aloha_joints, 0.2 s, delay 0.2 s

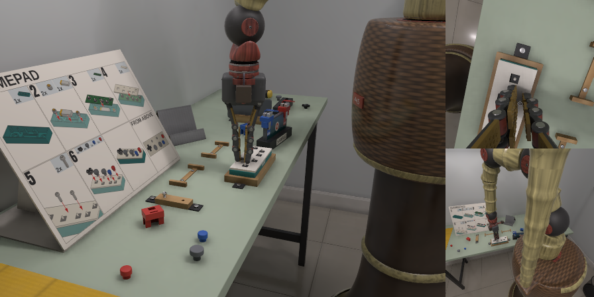R joints -10 29 48 90 1 12 -75, 490 82 51, 0 0 -100, 99 -10 0, 8. Torso joints 394. Base. Camera 586 939 382, -6 -94 -35, -100 6 0
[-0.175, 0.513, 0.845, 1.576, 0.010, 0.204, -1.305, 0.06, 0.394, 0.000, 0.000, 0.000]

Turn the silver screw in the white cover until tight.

[-0.169, 0.524, 0.838, 1.570, 0.004, 0.207, -0.564, 0.00, 0.394, 0.000, 0.000, 0.000]
